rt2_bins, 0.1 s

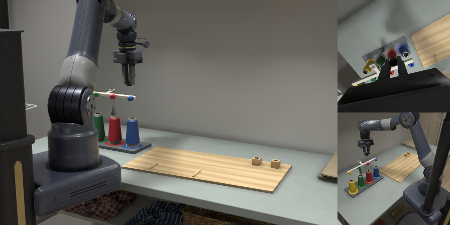R 526 259 256, 6 0 -100, 7 -100 1, 20. Camera -758 -1106 544, 73 65 -21, 67 -74 0

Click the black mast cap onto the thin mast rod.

0 124 143 130 128 128 136 255
